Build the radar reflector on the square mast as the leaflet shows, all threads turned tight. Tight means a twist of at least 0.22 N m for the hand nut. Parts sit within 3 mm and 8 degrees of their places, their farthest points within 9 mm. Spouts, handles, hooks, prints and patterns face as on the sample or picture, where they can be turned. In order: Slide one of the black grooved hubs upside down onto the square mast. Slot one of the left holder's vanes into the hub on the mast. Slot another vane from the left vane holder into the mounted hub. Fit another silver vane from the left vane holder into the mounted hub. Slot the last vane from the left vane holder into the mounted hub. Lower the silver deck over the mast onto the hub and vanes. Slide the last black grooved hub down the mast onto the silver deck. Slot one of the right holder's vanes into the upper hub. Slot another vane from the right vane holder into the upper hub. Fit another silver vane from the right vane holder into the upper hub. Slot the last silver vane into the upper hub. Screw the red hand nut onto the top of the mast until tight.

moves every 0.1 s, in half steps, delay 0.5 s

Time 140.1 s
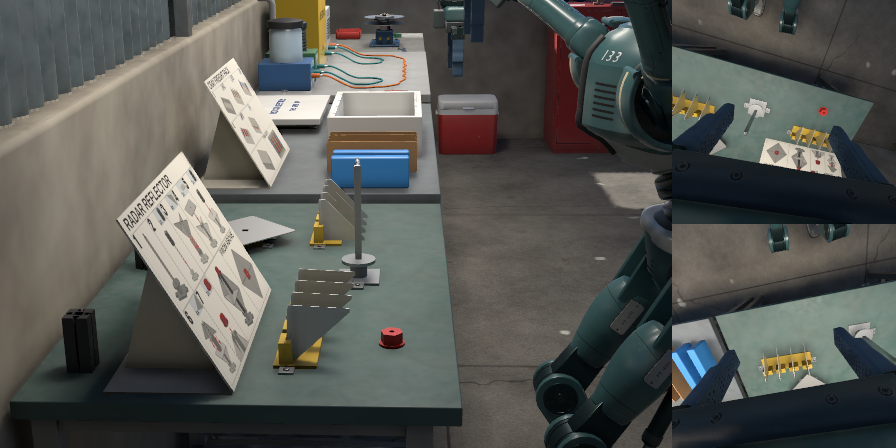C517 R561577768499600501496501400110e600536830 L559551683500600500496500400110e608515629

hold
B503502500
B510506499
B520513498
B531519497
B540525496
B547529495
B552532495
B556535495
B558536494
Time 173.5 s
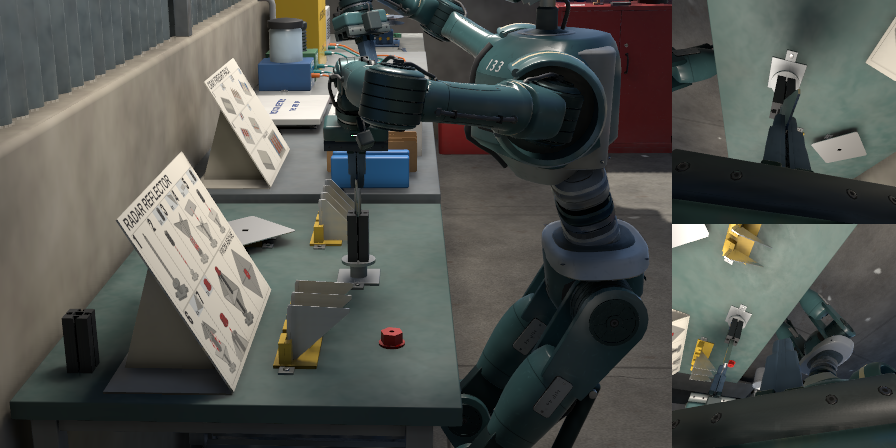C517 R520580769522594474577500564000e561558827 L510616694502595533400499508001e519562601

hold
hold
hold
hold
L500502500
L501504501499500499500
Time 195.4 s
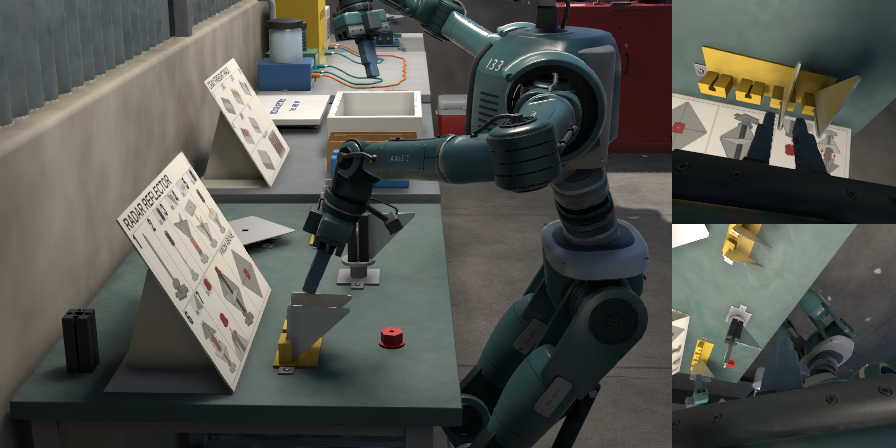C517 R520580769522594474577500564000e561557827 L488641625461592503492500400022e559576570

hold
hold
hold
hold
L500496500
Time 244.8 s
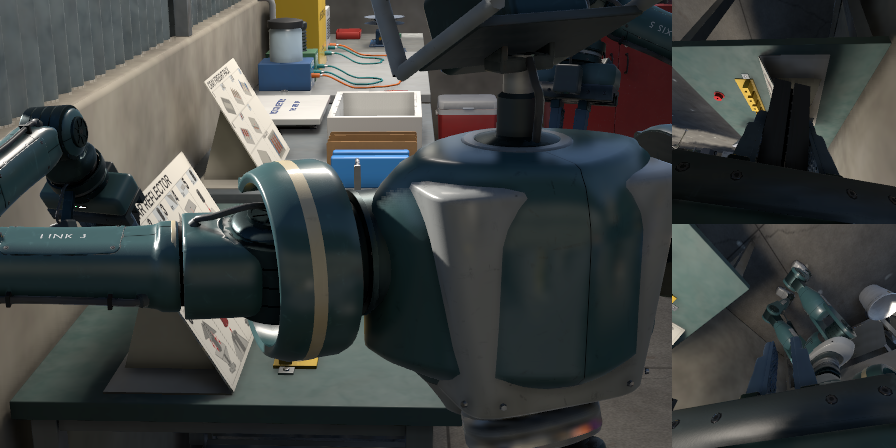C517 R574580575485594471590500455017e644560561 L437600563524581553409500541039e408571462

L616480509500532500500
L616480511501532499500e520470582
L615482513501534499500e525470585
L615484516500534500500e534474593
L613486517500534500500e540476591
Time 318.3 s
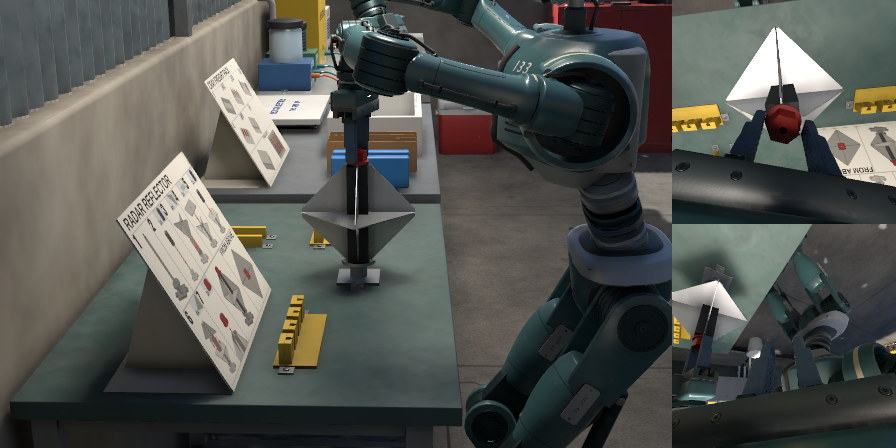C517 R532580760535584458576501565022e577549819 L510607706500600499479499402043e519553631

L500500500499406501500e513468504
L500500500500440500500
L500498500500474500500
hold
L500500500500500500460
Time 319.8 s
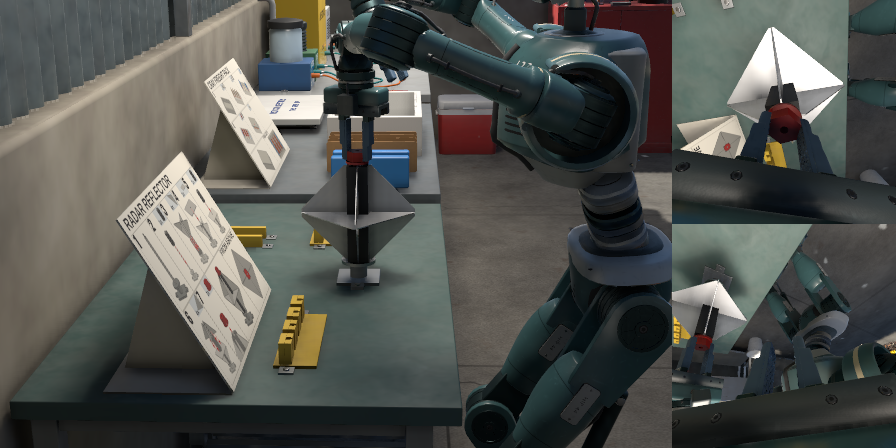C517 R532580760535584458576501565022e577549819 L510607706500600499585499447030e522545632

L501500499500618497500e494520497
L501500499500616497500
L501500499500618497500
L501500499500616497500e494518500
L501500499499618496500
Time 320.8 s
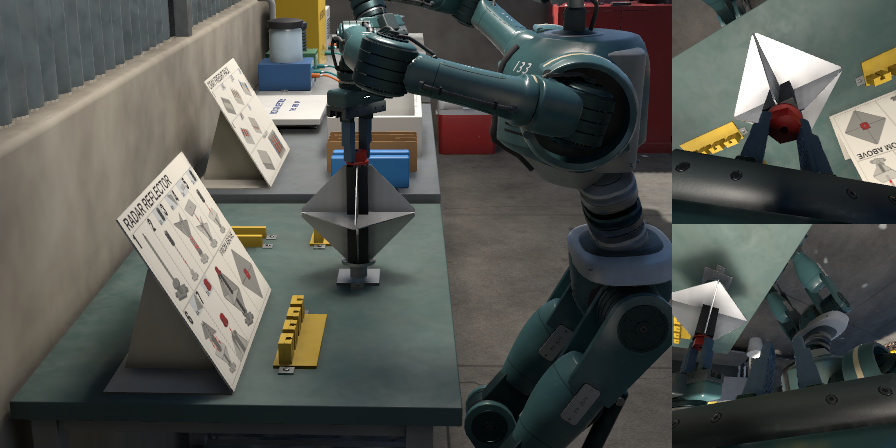C517 R532580760535584458576501565022e577549819 L510607706499600500418499443030e518556631

L500500497499616499500
L500500497499618499500e497512506
L500500497497618500500
L499500499497616500500
L499500499497618500500e499508504
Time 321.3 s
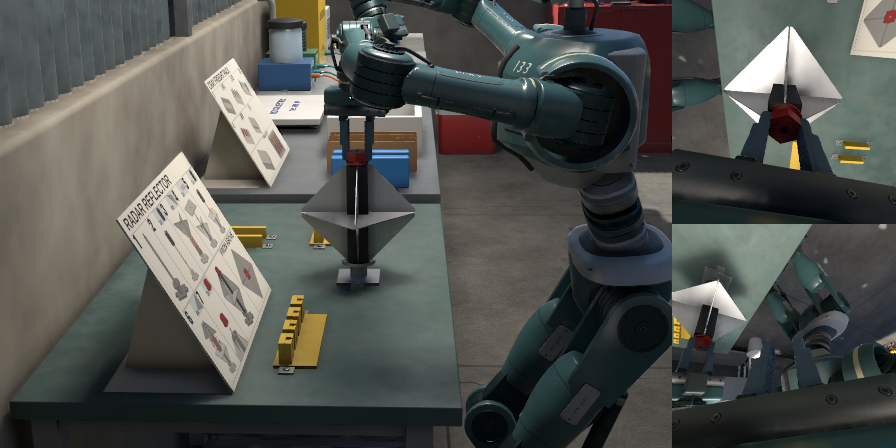C517 R532580760535584458576501565022e577549819 L510607706500600500409500543030e517560631

L499500499497616500500
L499500499497618500500
L499500499497618500500
L499500499499610499500e499506504
L499500499499594499500
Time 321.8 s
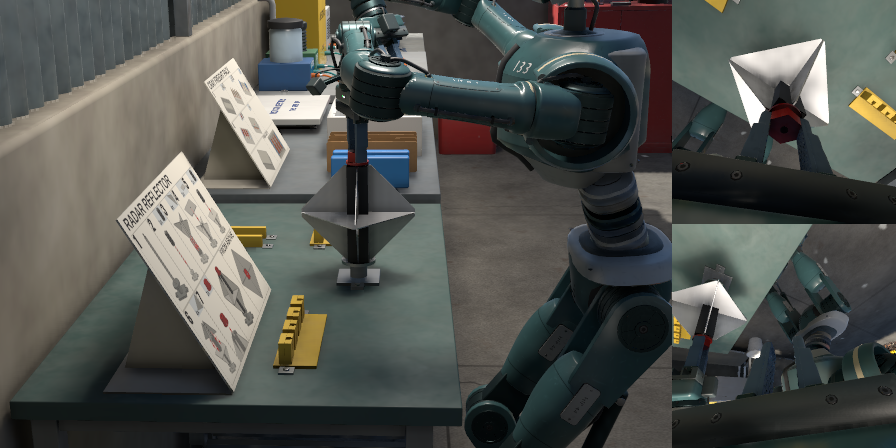C517 R532580760535584458576501565022e577549819 L510607706500600500491500600030e517564631

L500500500499560501500
L500500500499526501500
hold
hold
L500500500500500500513
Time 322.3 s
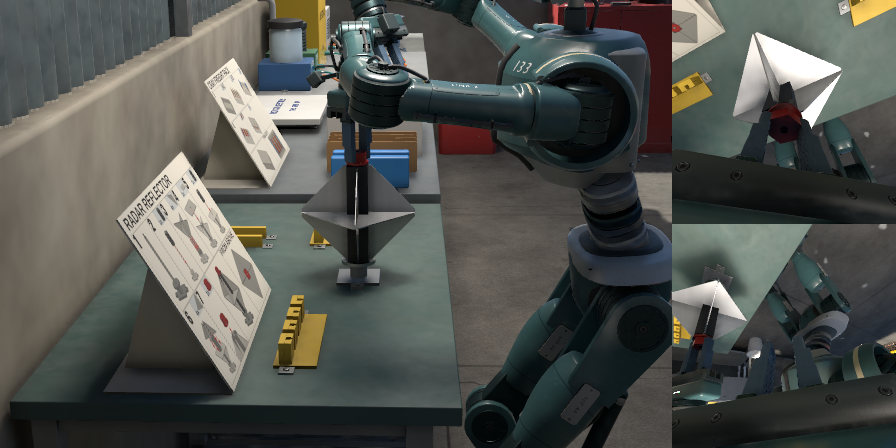C517 R532580760535584458576501565022e577549819 L510607706500600500578500563030e516566632

hold
hold
hold
L500500500497498500500
L500500500497472500500
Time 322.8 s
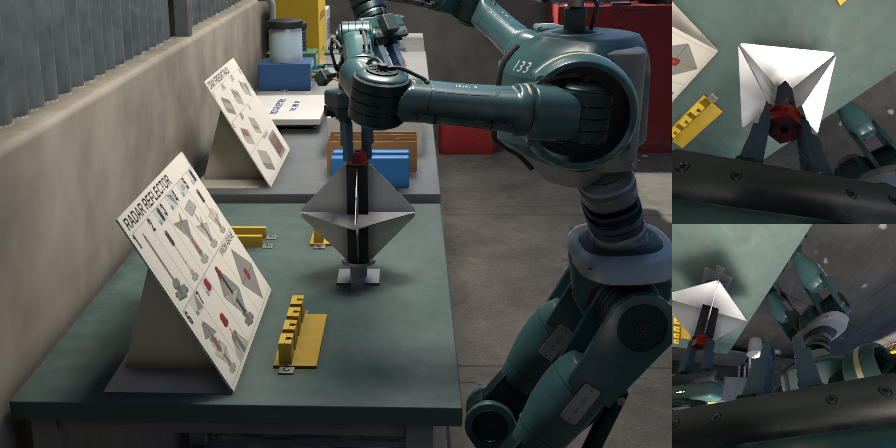C517 R532580760535584458576501565022e577549819 L510607706500600500585500553034e516567632

L500500500500438500500
L500500500501408501500e501490496
L500500500499392501500
L500500500499384501500e503484497
L500500500500384500500
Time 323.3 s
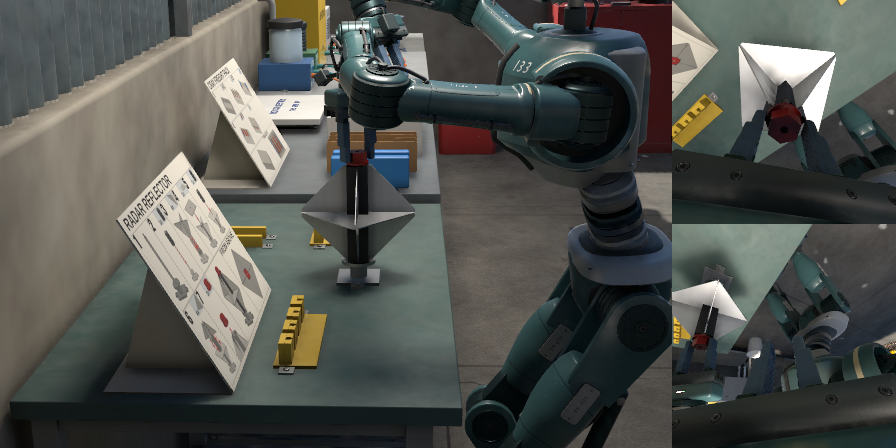C517 R532580760535584458576501565022e577549819 L510607706500600499581500559043e516567632

L499500499500384500500
L500500500500384500500e503484497
L500500500499384501500
L500500500499382501500
L500500500499382501500
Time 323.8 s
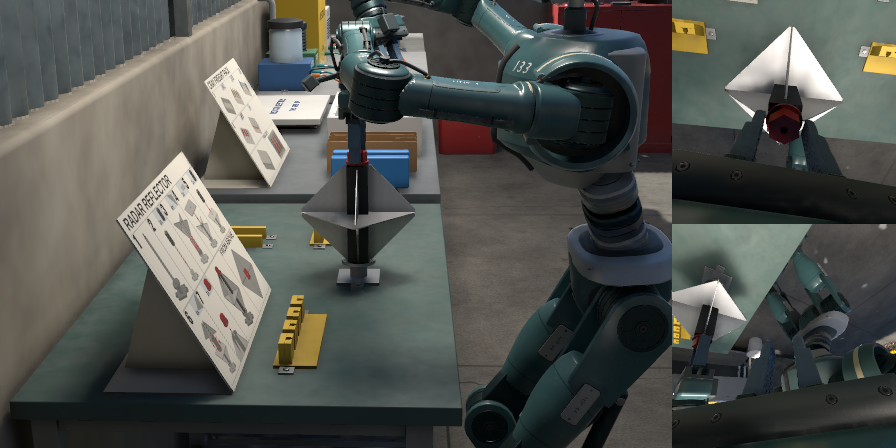C517 R532580760535584458576501565022e577549819 L510608706500600499500501600043e517564632

L500500500500384503500e503486497
L500500500501382501500
L500500500500384500500e504480499
L500500500500384500500
L500498500500384500500
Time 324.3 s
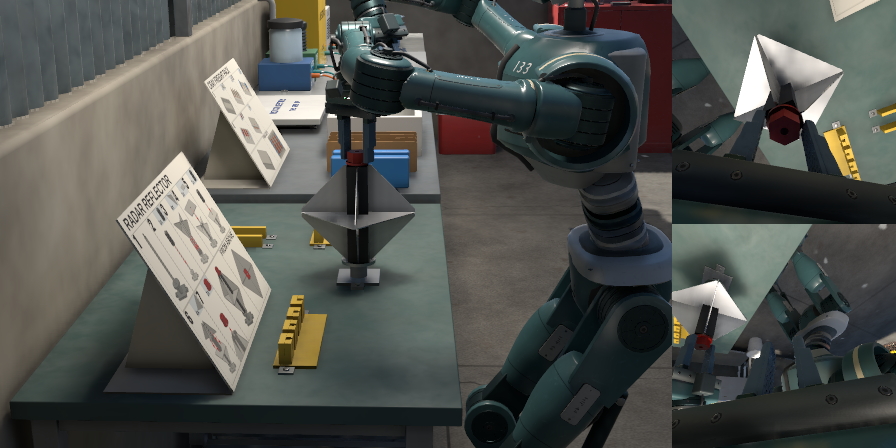C517 R532580760535584458576501565022e577549819 L510608705500600499414501550043e517561632

L500500500500382500500e506480500
L500500500500382500500
L500500500499384501500
L500500500499384501500
L500500500500382500500e507478501
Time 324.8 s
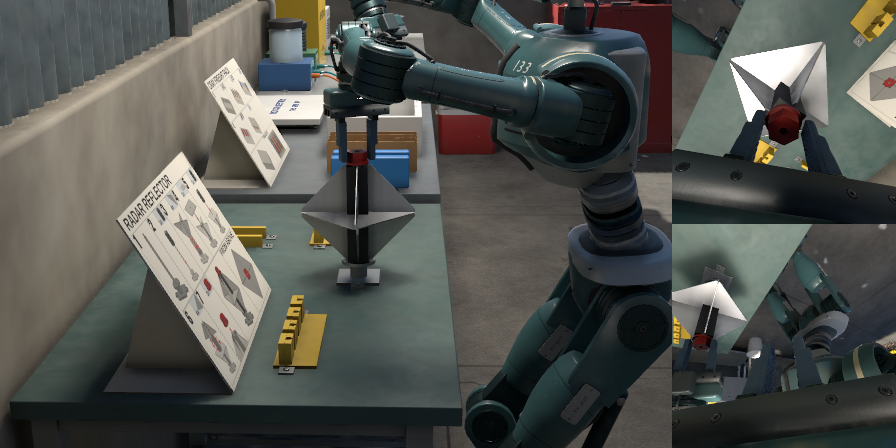C517 R532580760535584458576501565022e577549819 L510608706500600499413500451043e518557631

L500498500501382501500
L500498500501382501500
L500500500500384500500e508476503
L500502500500392500500
L499500501499406501500
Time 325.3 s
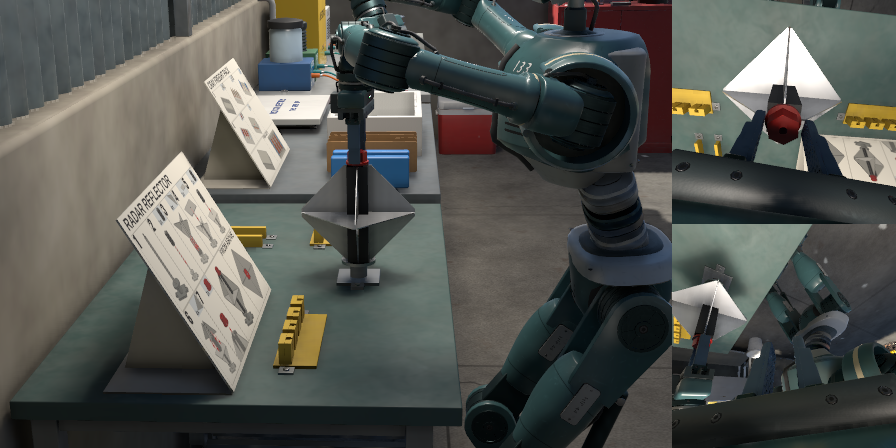C517 R532580760535584458576501565022e577549819 L510608706500600499499499400043e519552631

L500500500500438500500
L500498500500474500500
hold
L500500500500500500460
L500500500500502500460
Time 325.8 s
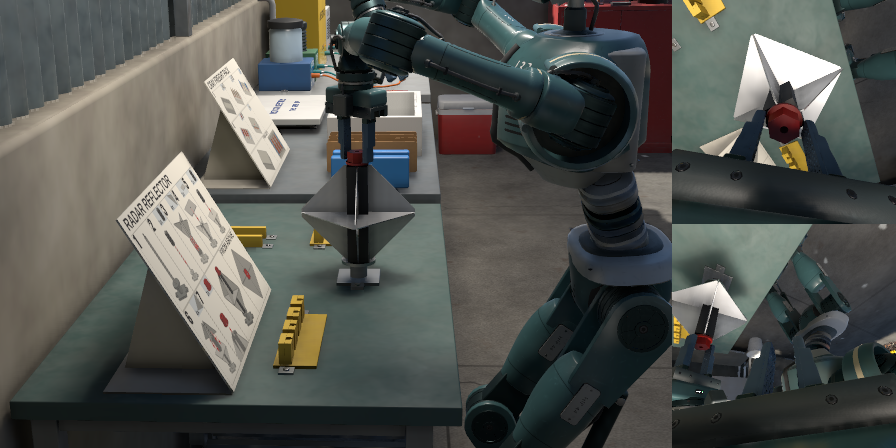C517 R532580760535584458576501565022e577549819 L510608706500600499583499444043e522546632

L500500500500502500460
hold
L500500500500502500500
L500500500500528500500
L500500500500562500500
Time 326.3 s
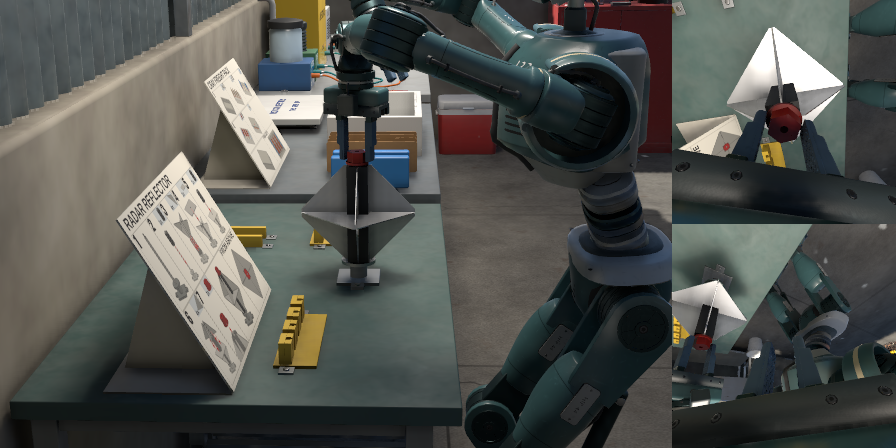C517 R532580760535584458576501565022e577549819 L510608706500600499589499454032e522545632

L500502500500592500500e494516497
L500502500501608499500
L500502500500614497500
L501502499499616499500e492522500
L501502499500616497500
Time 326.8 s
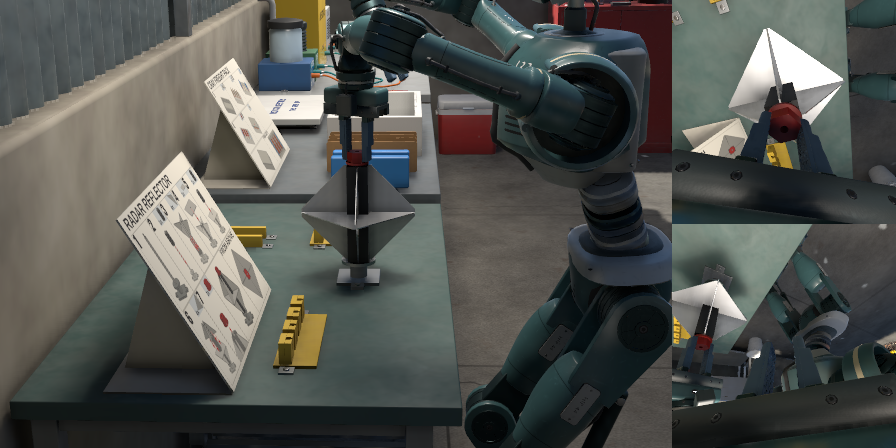C517 R532580760535584458576501565022e577549819 L510608706500600499577499436030e521547632

L501502499500618497500
L501502499500618497500e494518500
L501502499499616499500
L503502497499616499500
L503502497499616499500
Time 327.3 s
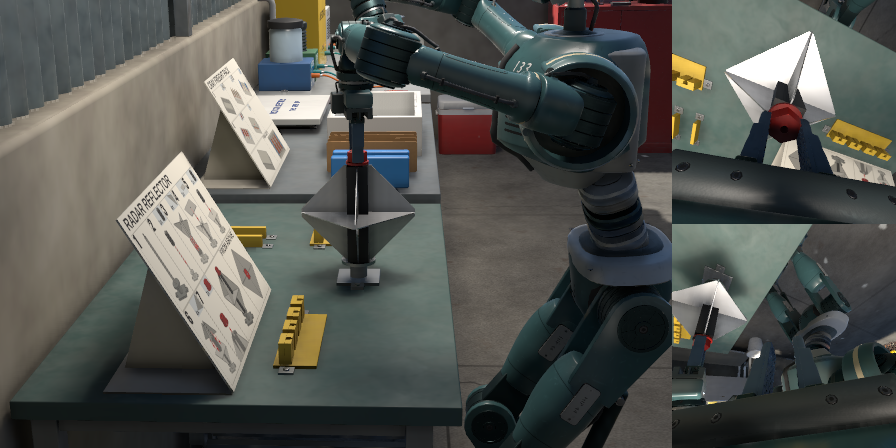C517 R532580760535584458576501565022e577549819 L510608706500600499488499401030e519552631

L501502496497618497500e497514500
L501502496497618497500
L500502497499618499500
L500502497499618499500
L500502497497616497500e497512503
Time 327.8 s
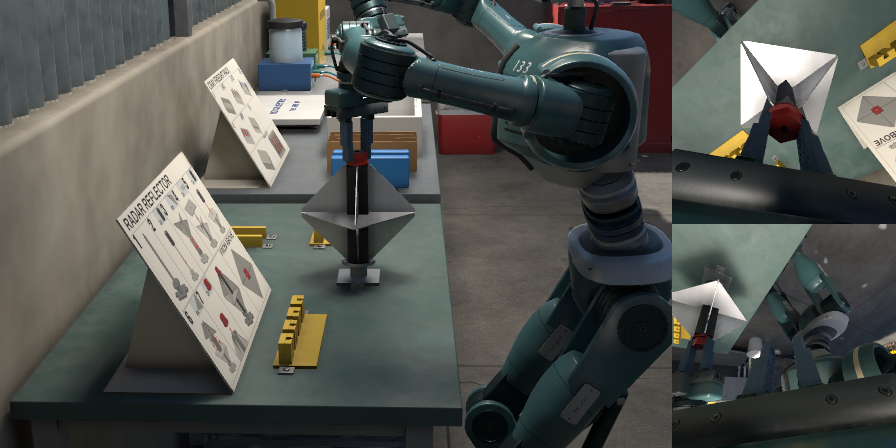C517 R532580760535584458576501565022e577549819 L510608706499600500408499461030e518558631

L500502497499616499500
L499502496497618500500
L499502496497618500500
L499502499497618500500e499508504
L499502499497616500500
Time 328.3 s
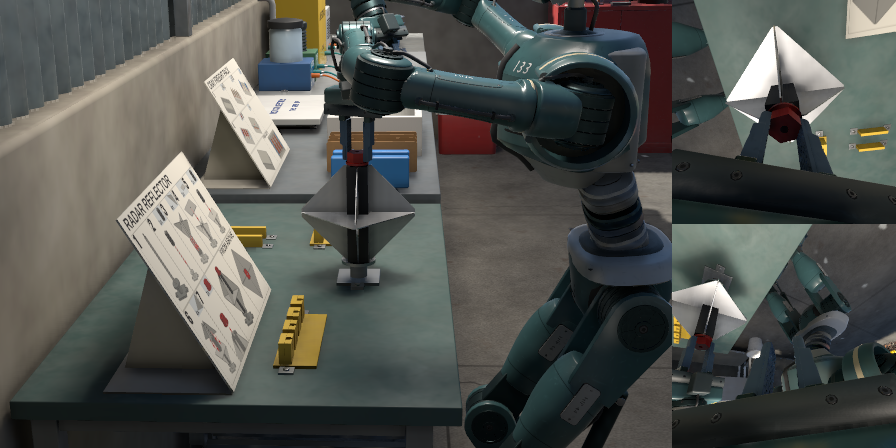C517 R532580760535584458576501565022e577549819 L510608706500600500420500561030e517562631

L499502499497616500500
L499502499497616500500
L499502499497608500500e500502503
L499502499497596500500
L499502501497562500500
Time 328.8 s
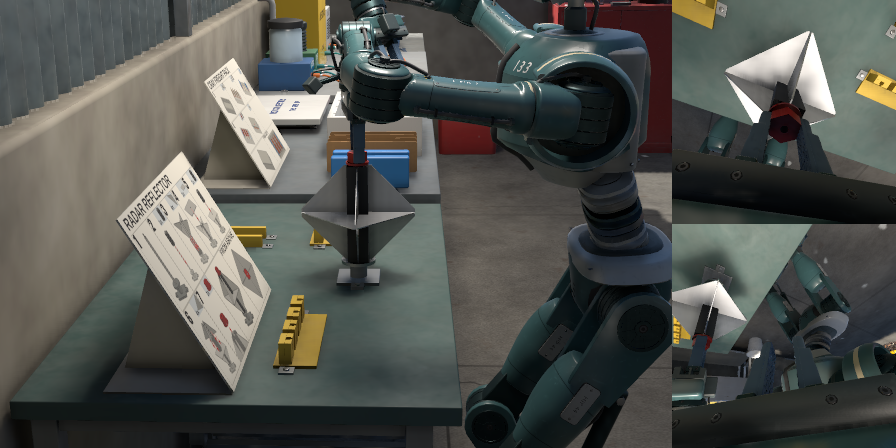C517 R532580760535584458576501565022e577549819 L510608706500600500512500599030e516565631

L499502501499526501500
hold
hold
L500502500499500501513
hold
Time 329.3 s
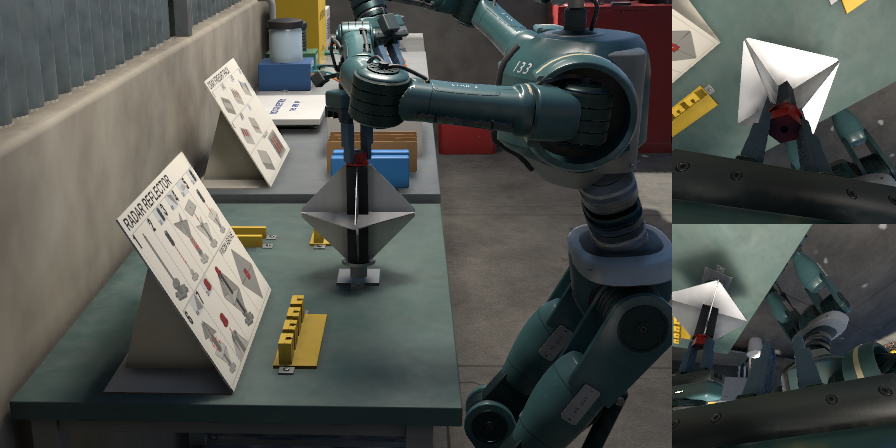C517 R532580760535584458576501565022e577549819 L510608705500600500583500555030e516567632

hold
hold
L500498500500486500500
L499500501500454500500
L499500501500422500500
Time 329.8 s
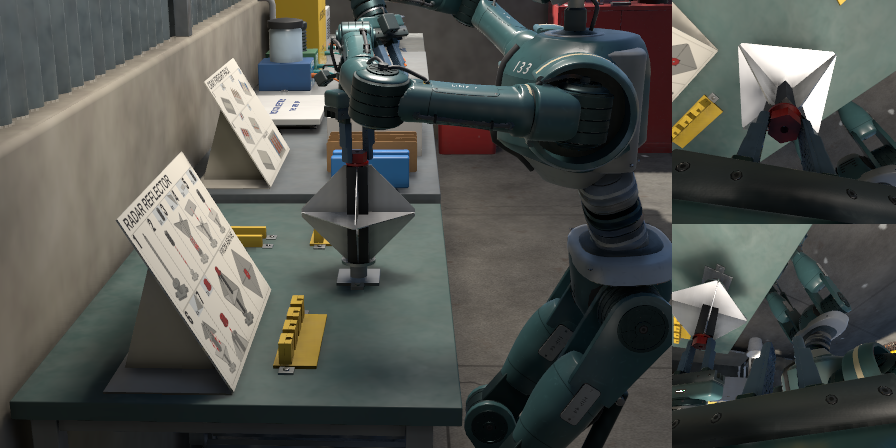C517 R532580760535584458576501565022e577549819 L510608705500600499585500553043e516567632

L500500500500400500500e501490499
L500500500500390500500
L500498500499384501500
L500500500499382501500e501488499
L500500500499382501500
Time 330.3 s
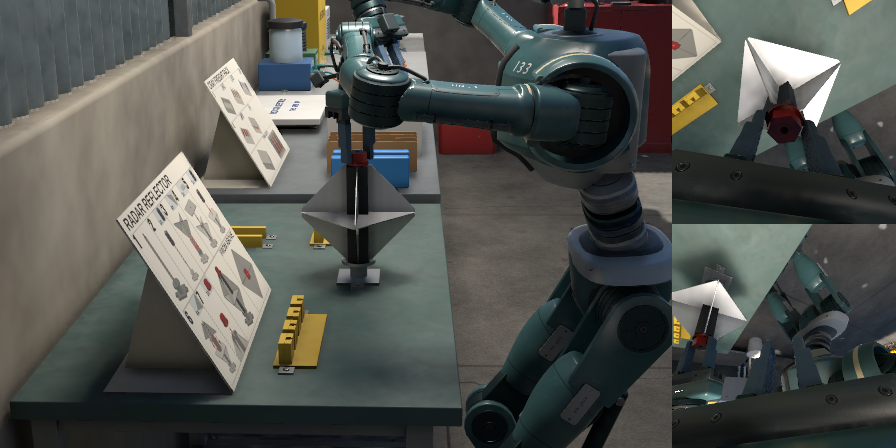C517 R532580760535584458576501565022e577549819 L510608706500600499565500576043e516566632

L501500499500382500500e503484497
L500500500501382501500
L500500500500382503500
L500500500499384501500e503484500
L500500500500384500500
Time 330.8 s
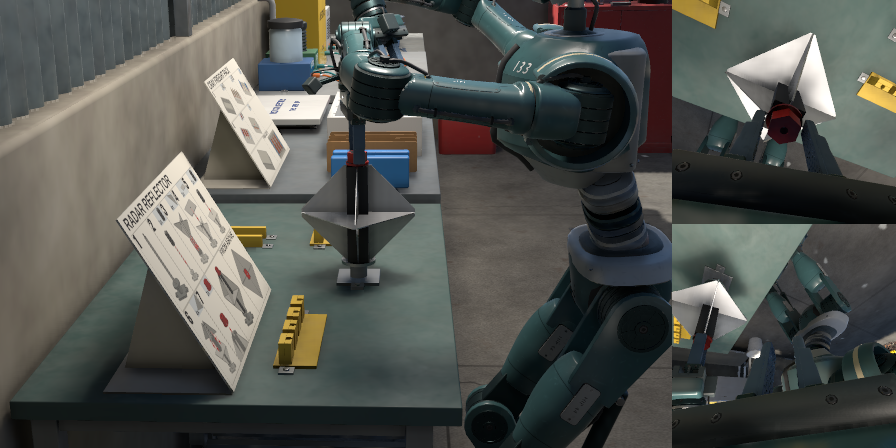C517 R532580760535584458576501565022e577549819 L510608706500600499470501595043e517563632

L500500500500382500500
L500500500500382500500e504484499
L500500500500384500500
L500498500500384500500
L499498499499382501500e506478497
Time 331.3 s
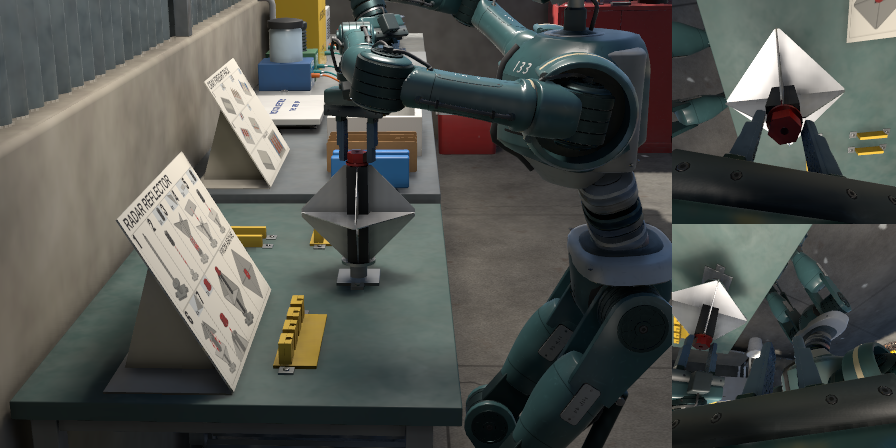C517 R532580760535584458576501565022e577549819 L510608706500600499402500522043e517560631

L500500500499382501500
L500500500499382501500
L500500500501382501500e506482500
L500500500501382501500
L500500500500384500500
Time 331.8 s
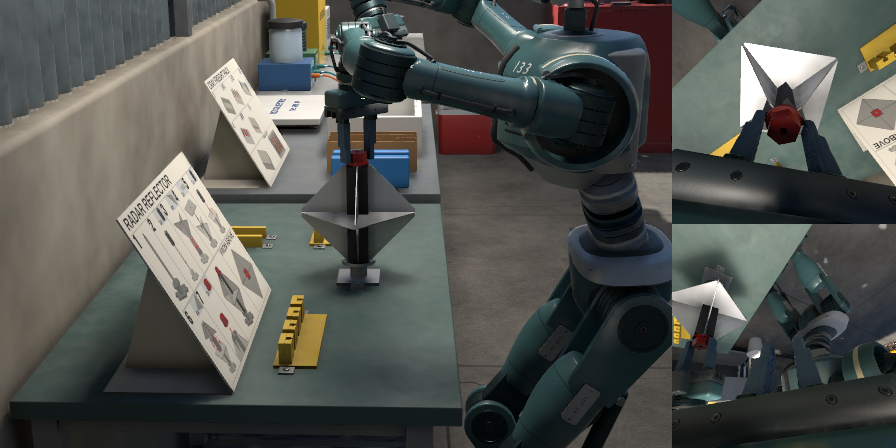C517 R532580760535584458576501565022e577549819 L510608705501600499433500426043e518556631

L500500500500384500500e508476503
L500500500499386501500
L500500500499398501500
L500500500500420500500
L500500500501458501500
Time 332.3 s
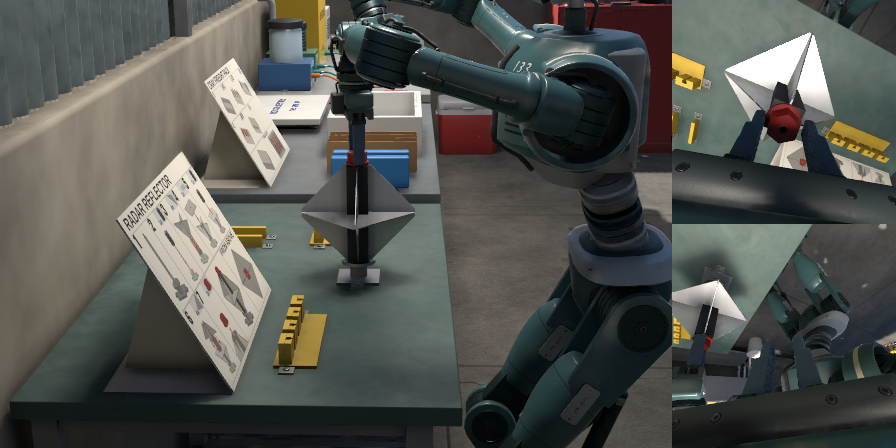C517 R532580760535584458576501565022e577549819 L510608706501600499530499405043e520551631

hold
L500500500500498500500
L500500500500500500460
L500500500500500500460
L500500500500500500460
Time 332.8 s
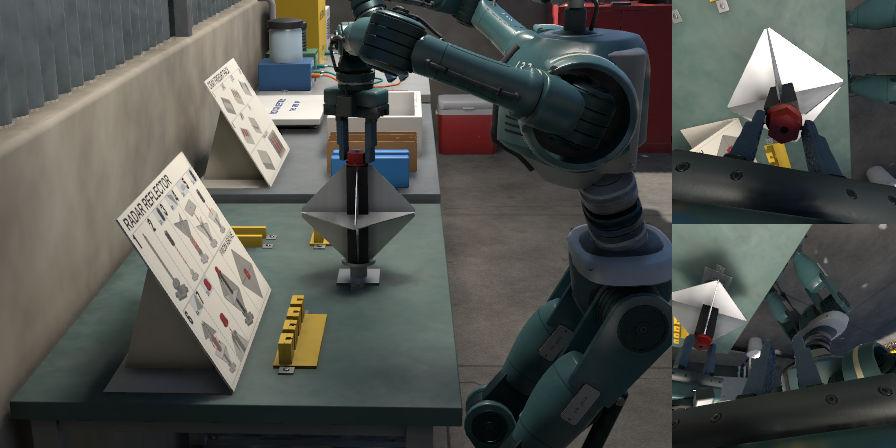C517 R532580760535584458576501565022e577549819 L510608706500600499588499453043e521546632

hold
hold
hold
L500498500500514500500
L500498500500546500500e499504499
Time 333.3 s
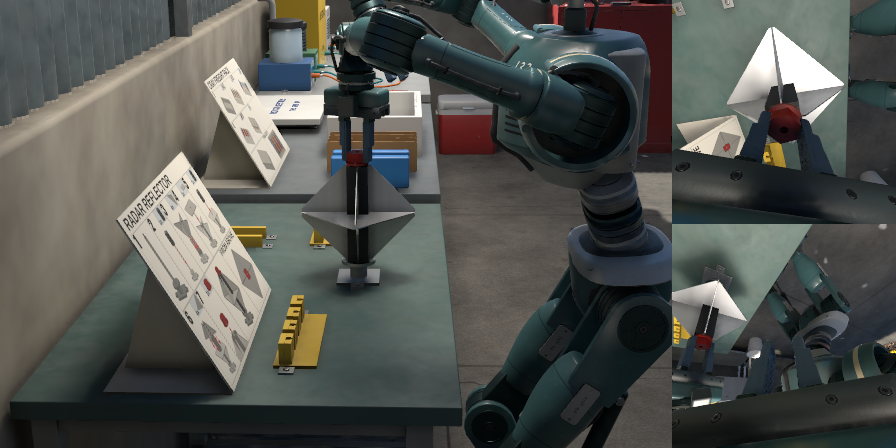C517 R532580760535584458576501565022e577549819 L510608706500600499589500454031e521546632

L500500500499578499500
L501500499500600497500
L501500499500612497500e492522497
L501500499499618499500
L501500499499618499500
L501500499499616499500e494520500
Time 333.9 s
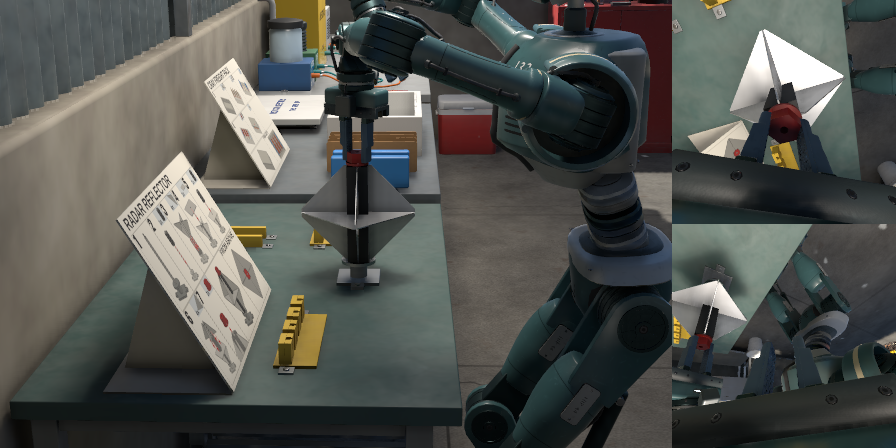C517 R532580760535584458576501565022e577549819 L510608706500600499571500430030e521548632

L501500499499618499500
L501500499497616497500
L503500497497616497500e496514501
L503500497497618497500
L501500496497618497500
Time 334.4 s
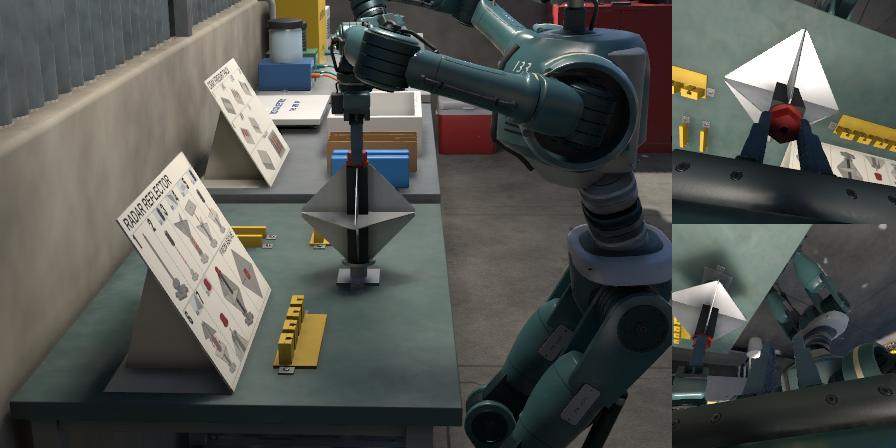C517 R532580760535584458576501565022e577549819 L510608706499600500477500403030e519553631

L501500496497618497500
L501500496497616500500e497512503
L500500497497618500500
L500500497497618500500
L500500497497618500500e497512506
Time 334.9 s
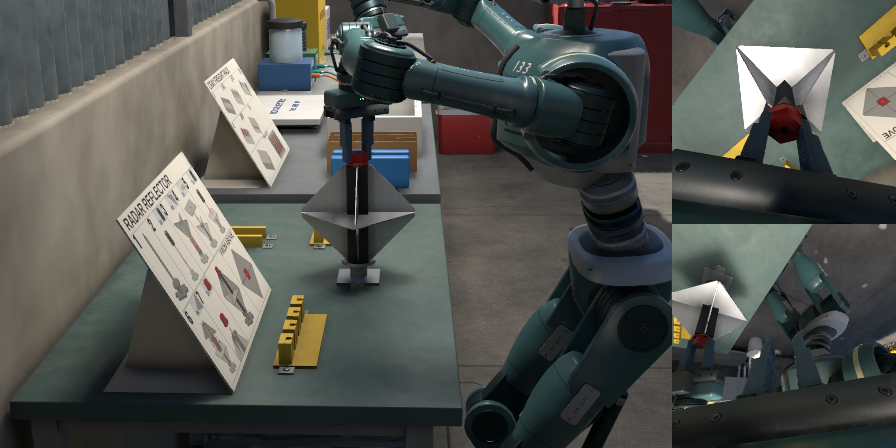C517 R532580760535584458576501565022e577549819 L510608706500600500404500472030e518558631

L500500497497616500500
L500500497497618500500
L500500497497618500500e499508504
L500500497497618500500
L499500499497618500500
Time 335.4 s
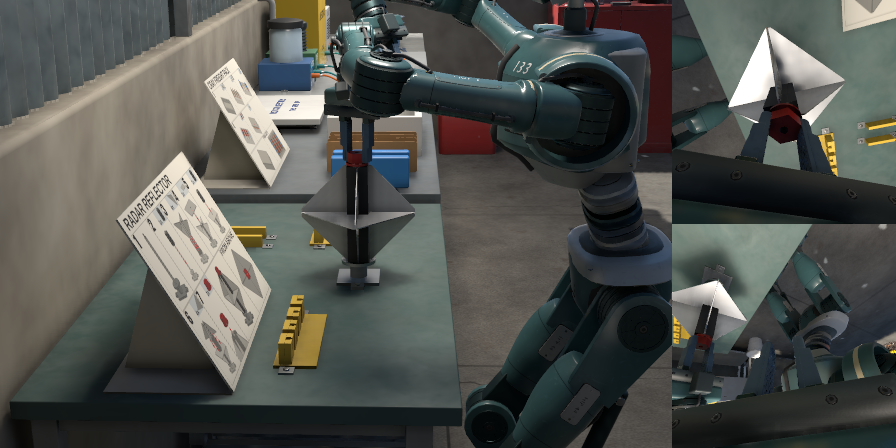C517 R532580760535584458576501565022e577549819 L510608706500600500427500569030e517563631

L499500499500618500500e499508504
L499500499500614500500
L499500499500602500500
L500500500500580500500
L500500500500544500500
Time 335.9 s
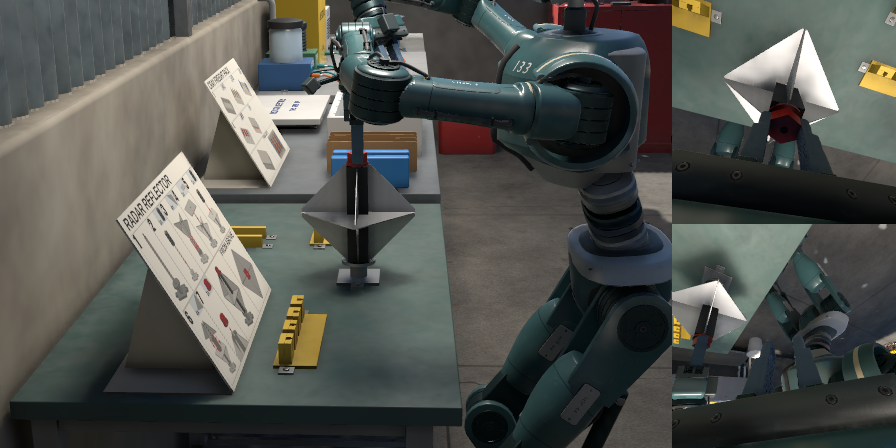C517 R532580760535584458576501565022e577549819 L510608706501600500523500597030e516566632

hold
hold
L500500500500500500513
hold
hold
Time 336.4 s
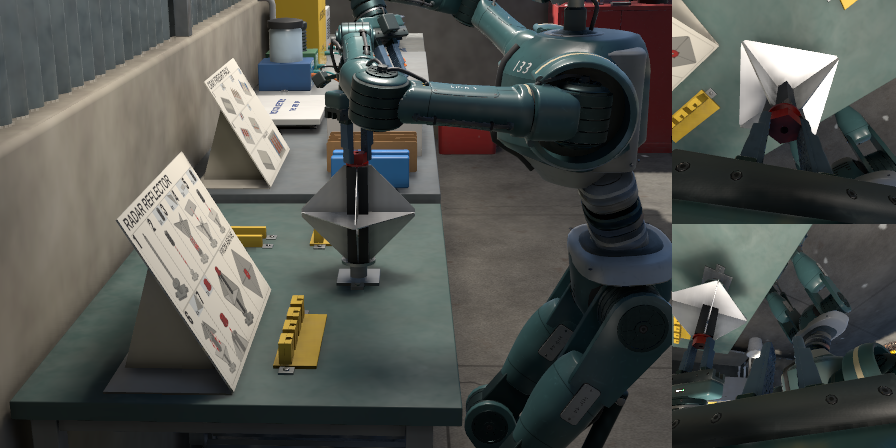C517 R532580760535584458576501565022e577549819 L510608706500600500584500554030e516568632

hold
L500500500500498500500
L500500500500472500500e501488499
L500500500499438501500
L500500500499408501500
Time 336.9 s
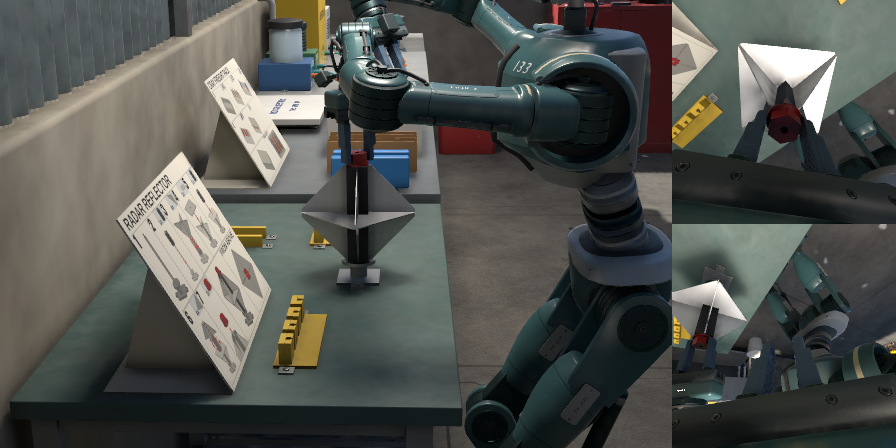C517 R532580760535584458576501565022e577549819 L510608706500600500585500553043e516568632

L500500500500392500500
L500500500500386500500
L500498500500384500500e503484497
L500498500499382501500
L499500499499382501500
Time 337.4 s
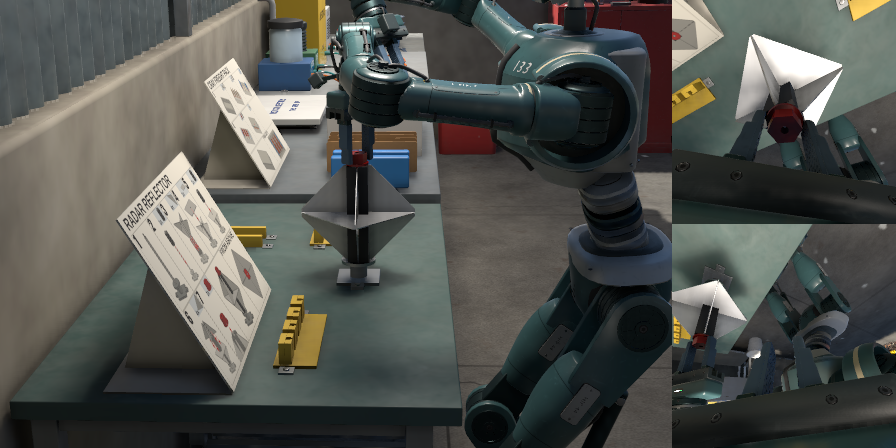C517 R532580760535584458576501565022e577549819 L510608706500600499558501581043e516566632

L500500500500382500500
L500500500501384501500e501488499
L500500500499384501500
L500500500499382501500e503484500
L500500500500382500500
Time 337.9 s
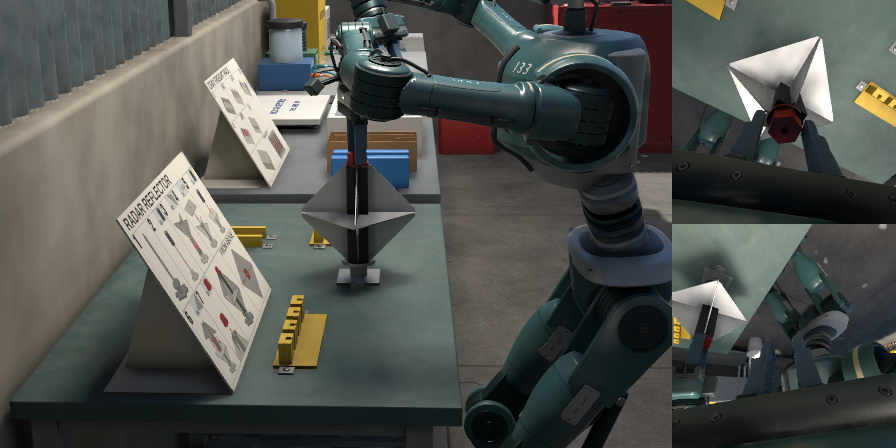C517 R532580760535584458576501565022e577549819 L510608706500600499460501591043e517563632

L500500500500384500500e504482499
L500500500500384500500
L500500500499382501500
L500500500499382501500e506478497
L500500500500384500500
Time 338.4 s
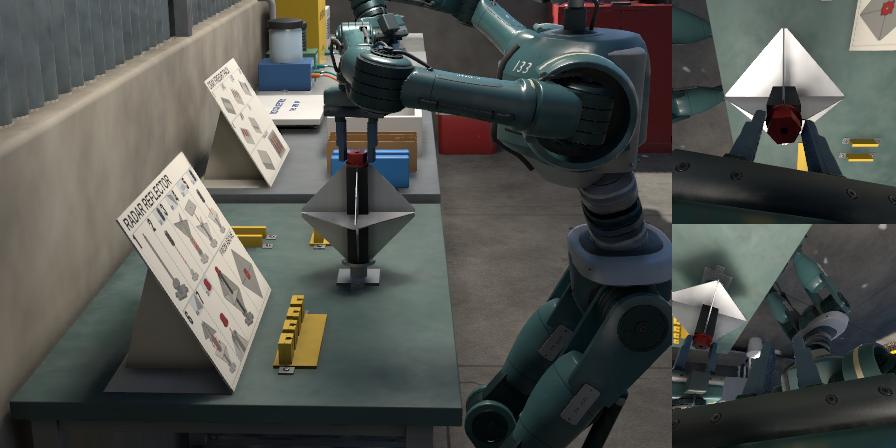C517 R532580760535584458576501565022e577549819 L510608706500600499401500511043e517560631

L500498500501382501500
L500500500499382501500
L500500500499382501500e507478501
L500500500500384500500
L500500500501384501500
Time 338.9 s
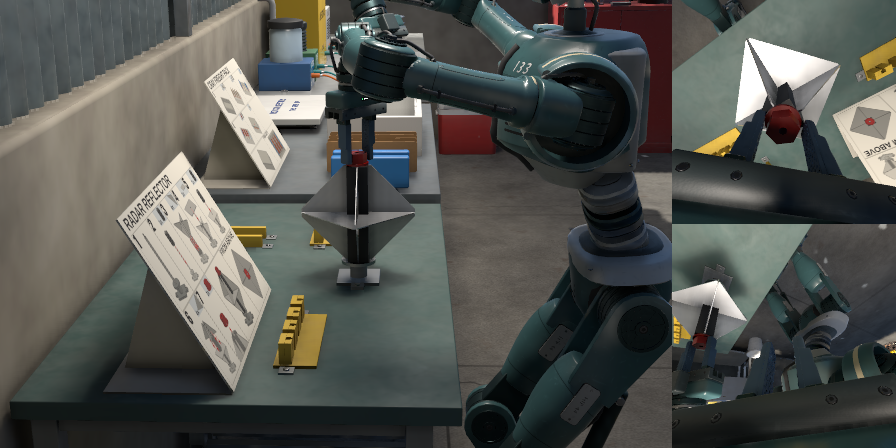C517 R532580760535584458576501565022e577549819 L510608706501600499441500419043e518555631

L500500500501384501500e507476501
L500500500499392501500
L500500500500406500500
L500500500500440500500
L500500500500474500500
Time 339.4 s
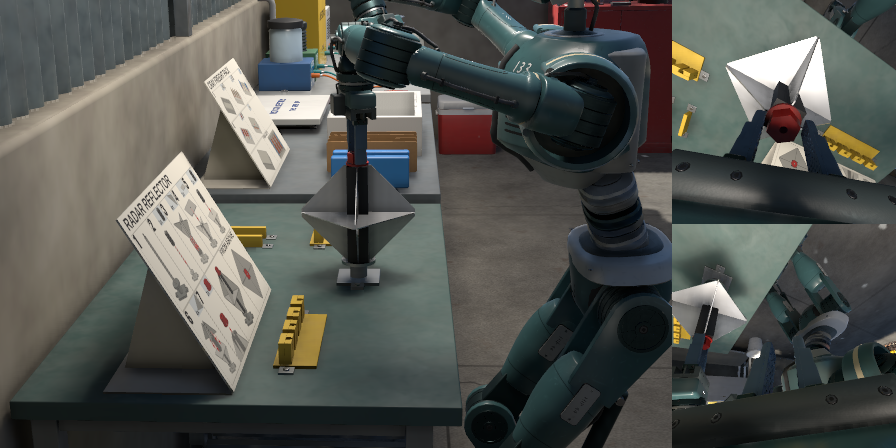C517 R532580760535584458576501565022e577549819 L510608706500600499540499409043e520551631

L500500500
L500500500500500500460
L500500500500500500460
L500500500500500500461
hold
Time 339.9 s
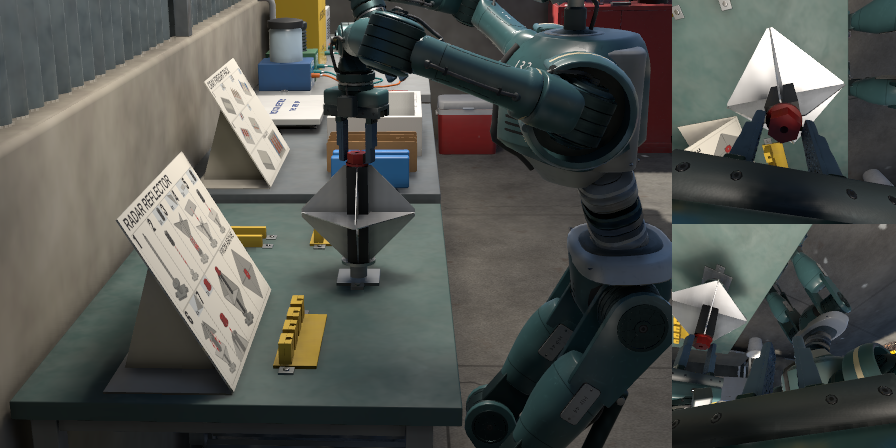C517 R532580760535584458576501565022e577549819 L510608706500600499588499453043e521547632

L500500500500502500500
L500500500500528500500
L500500500500562500500e499506499
L500500500500592500500
L501500499501608499500
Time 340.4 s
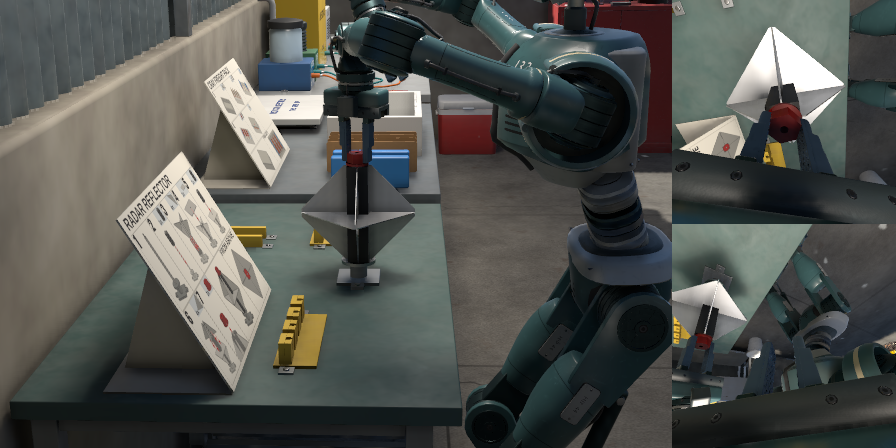C517 R532580760535584458576501565022e577549819 L510608706500600499589499454030e521547632

L501500499501614499500
L501500499500616497500e493520499
L501500499500618497500
L501500499500618497500
L503500497500618497500e496518499
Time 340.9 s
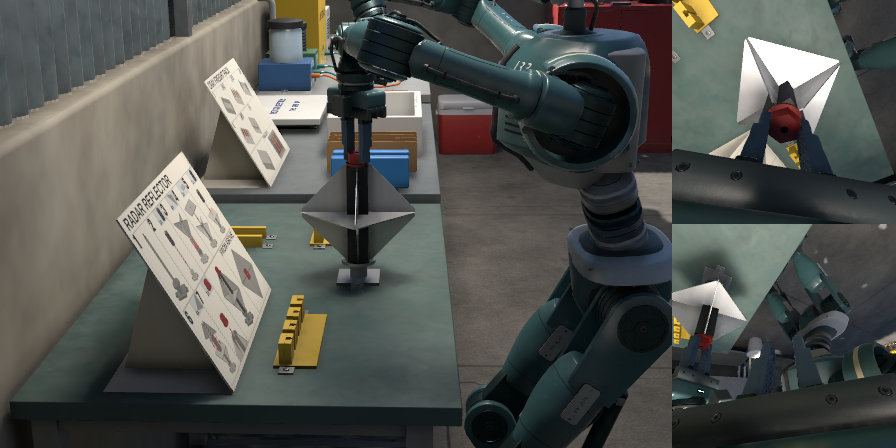C517 R532580760535584458576501565022e577549819 L510608706500600499548499412030e520550632

L503500497500616497500
L503500497497616497500
L503500497497616497500
L501500496497616497500e496514501
L501500496497616497500
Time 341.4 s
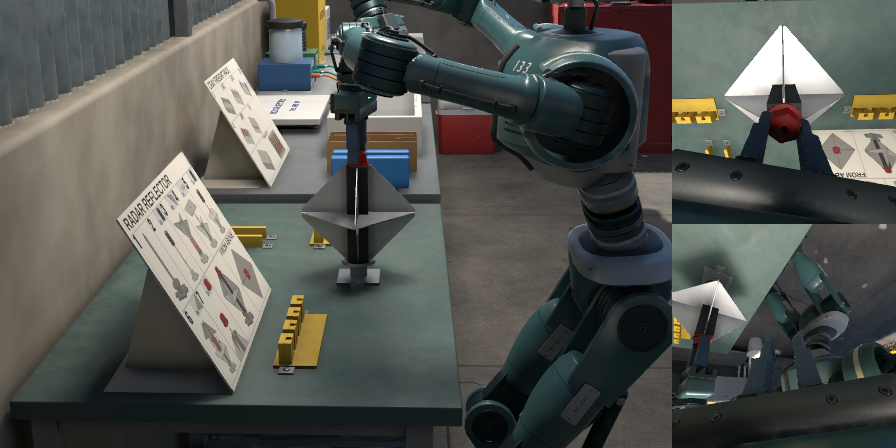C517 R532580760535584458576501565022e577549819 L510608706499600500448499414030e518555631

L501500496497616497500
L501500496497618497500e499510501
L500500497497618497500
L500500497496616499500
L500500497497606500500
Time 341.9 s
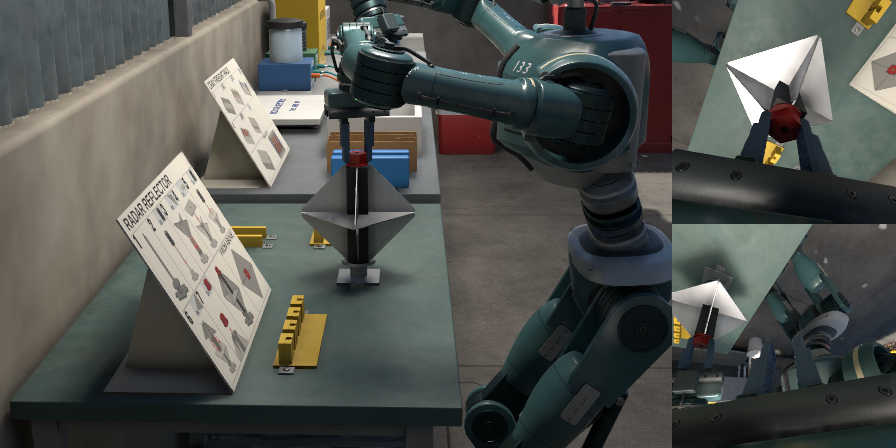C517 R532580760535584458576501565022e577549819 L510608706499600500400499501030e517560631

L500500497499594499500
L500500497497572500500
L500500497497548500500
L499500499497536500500e500498503
L499500499497536500500
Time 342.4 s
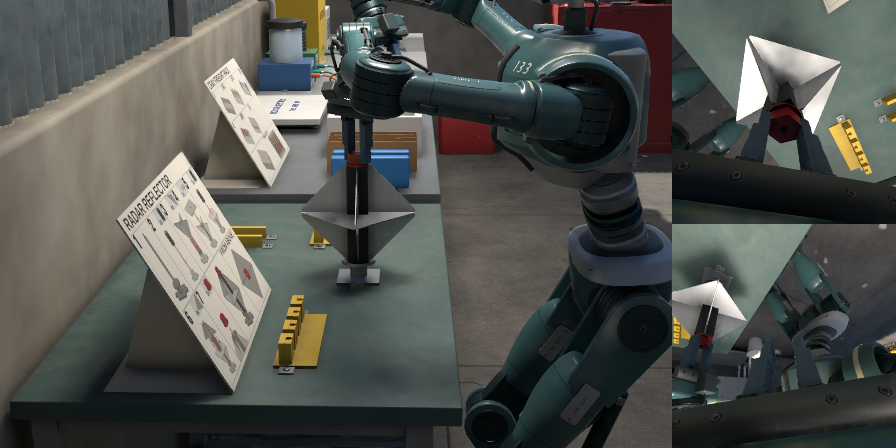C517 R532580760535584458576501565022e577549819 L510608706500600500448500585030e517564631

L499500499499534499500
L499500499499532499500
L499500499499522499500
hold
hold
